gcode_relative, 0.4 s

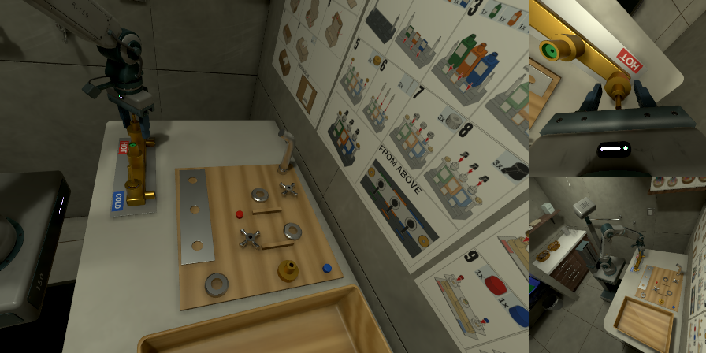R 359 275 952, 1 0 -100, -70 71 0, 58. Base. Camera 447 -379 1432, 33 63 -70, 94 -28 19

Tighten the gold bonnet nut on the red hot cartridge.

G91 G1 X0.5 Y-0.6 Z-0.1 A0.0 B-0.1 C0.2 S39.4
